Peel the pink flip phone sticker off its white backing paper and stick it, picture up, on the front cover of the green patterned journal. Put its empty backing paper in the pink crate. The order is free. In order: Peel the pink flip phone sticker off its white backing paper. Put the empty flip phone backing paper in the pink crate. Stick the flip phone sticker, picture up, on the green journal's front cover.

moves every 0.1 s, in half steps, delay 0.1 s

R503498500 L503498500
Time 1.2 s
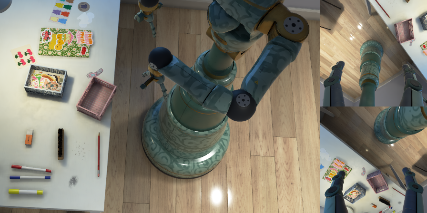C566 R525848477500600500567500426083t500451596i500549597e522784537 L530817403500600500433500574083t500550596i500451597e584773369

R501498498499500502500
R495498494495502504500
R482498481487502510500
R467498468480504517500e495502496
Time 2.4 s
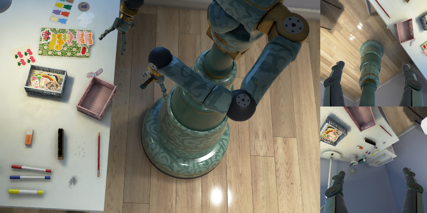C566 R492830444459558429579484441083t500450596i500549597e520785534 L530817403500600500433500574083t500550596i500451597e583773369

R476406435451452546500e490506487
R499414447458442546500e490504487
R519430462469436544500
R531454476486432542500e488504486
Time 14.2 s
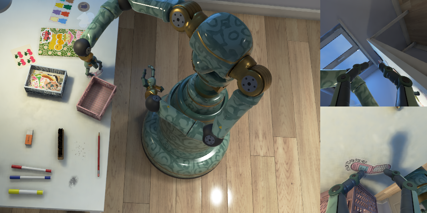C566 R480914464527596492569486571028t500481596i500520597e507861516 L531903464485521597442577474014t500512597i500488597e591891390

R503504502t500498501 L484504511513480490500
L491502508508486493500
L496500505504492495500
Rt500497501
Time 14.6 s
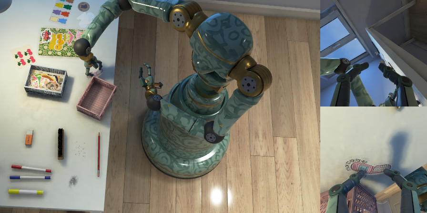C566 R480915464527596491569487571028t500481596i500520597e507861516 L527904466473514595451583474014t500512597i500488597e594894394

hold
hold
R504502501501500498500 L500500500504496498500
R506502502t500496502 L494502501506492495500
R512502504 L489506504510486493500
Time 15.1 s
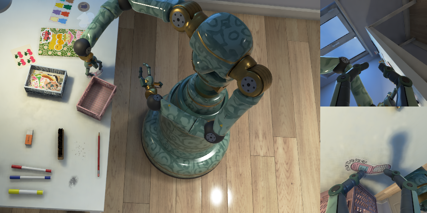C566 R480914464528596491569486571028t500481596i500520597e507861516 L526905466471513595454585474014t500512597i500488597e594895395

R521502506 L486508505514480488500
R532502507 L484508505516474485500
R540502507504500498500 L482510504518474483500
R544504508506498502500t500501500 L483514502519474484500
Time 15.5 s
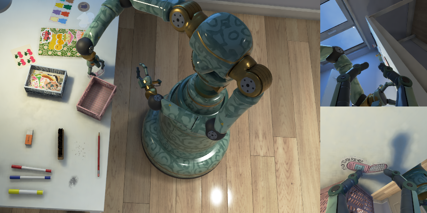C566 R483914465527596491569487571032t500477597i500520597e508859518 L523906467459507591464590477014t500512597i500488597e596897399

R546504512510498507500t500502500 L484516501516474485500
R547502510513498510500t500503500 L484518501516472485500
R546502509516498512500t500504500 L487518500518472483500
R544502508518496516500t500504500 L488520499518474483500
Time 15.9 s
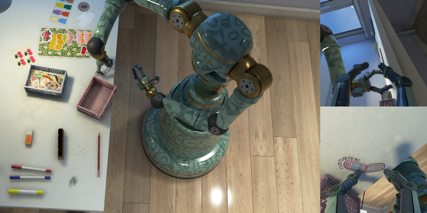C566 R492914467522597497569486571033t500476597i500520597e510855522 L518910467442501582479596484014t500512597i500488597e600900406

R541502508516496515500t500504499 L488522496516474485500
R532502507513498510500 L489522494516474485500
R522500507510500507500 L494522495515476486500
R513500502t500501500 L495518496512482491500
